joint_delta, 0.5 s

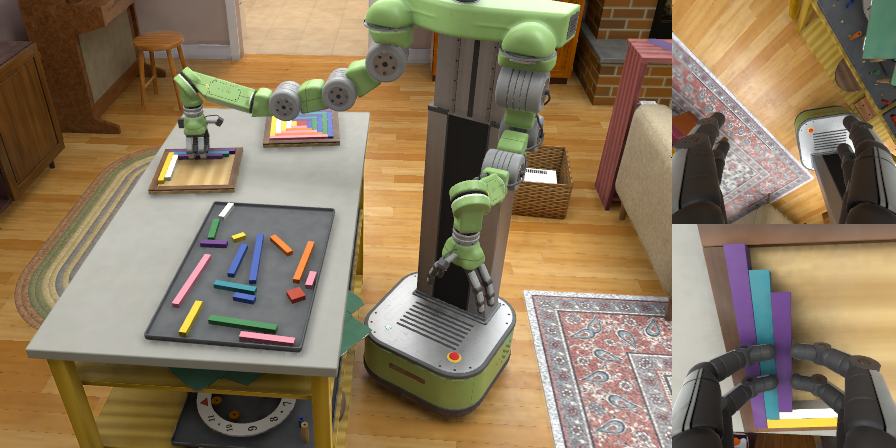R joints 65 52 11 42 133 131 31, 336 -745 826, 1 0 -100, 81 59 1, 12, tips 18 -14 130, 18 14 130, -18 14 131, -18 -14 131. L joints 8 -25 92 45 58 -146 129, 472 255 833, 0 1 -100, -19 -98 -1, 126, tips 18 74 147, 18 -74 147, -18 -74 147, -18 74 147. Torso joints 604. Base. Camera 1598 723 1848, -66 -49 -57, -58 81 -2

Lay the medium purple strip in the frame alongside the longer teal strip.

R500502499499501499501502t500499500i500501500m500501500r500499500 L500500500500500500501500 B500500500
